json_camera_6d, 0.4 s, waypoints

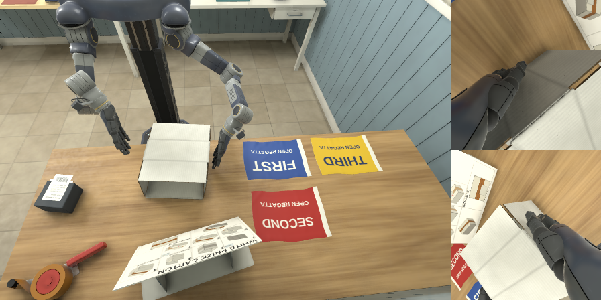R -335 -63 818, 92 30 24, -38 79 48, 30, tips 55 104 74, 27 144 97, 4 154 102, -18 145 97, -40 123 85. L -96 11 943, -95 32 1, -25 -74 -62, 27, tips 55 -104 74, 26 -139 102, 5 -153 102, -17 -145 98, -40 -124 84. Base. Camera 1745, 3 -54 -84
{"right": {"position": [-0.335, -0.063, 0.818], "rotation": [0.049, 0.538, -0.841, -0.379, 0.789, 0.483], "gripper": 0.030, "thumb": [0.055, 0.104, 0.074], "index": [0.027, 0.144, 0.097], "middle": [0.004, 0.154, 0.102], "ring": [-0.018, 0.145, 0.097], "little": [-0.040, 0.123, 0.085]}, "left": {"position": [-0.096, 0.011, 0.943], "rotation": [0.189, 0.589, -0.785, -0.252, -0.744, -0.619], "gripper": 0.027, "thumb": [0.055, -0.104, 0.074], "index": [0.026, -0.139, 0.102], "middle": [0.005, -0.153, 0.102], "ring": [-0.017, -0.145, 0.098], "little": [-0.040, -0.124, 0.084]}, "base": [0.000, 0.000, 0.000]}

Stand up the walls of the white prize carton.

{"right": {"position": [-0.387, -0.045, 0.840], "rotation": [0.022, 0.542, -0.840, -0.316, 0.801, 0.509], "gripper": 0.030, "thumb": [0.056, 0.104, 0.075], "index": [0.027, 0.143, 0.097], "middle": [0.004, 0.154, 0.101], "ring": [-0.018, 0.146, 0.096], "little": [-0.040, 0.122, 0.085]}, "left": {"position": [-0.114, 0.014, 0.940], "rotation": [0.105, 0.602, -0.792, -0.442, -0.685, -0.579], "gripper": 0.028, "thumb": [0.055, -0.104, 0.074], "index": [0.026, -0.143, 0.097], "middle": [0.004, -0.153, 0.102], "ring": [-0.017, -0.145, 0.098], "little": [-0.040, -0.124, 0.084]}, "base": [0.000, 0.000, 0.000]}
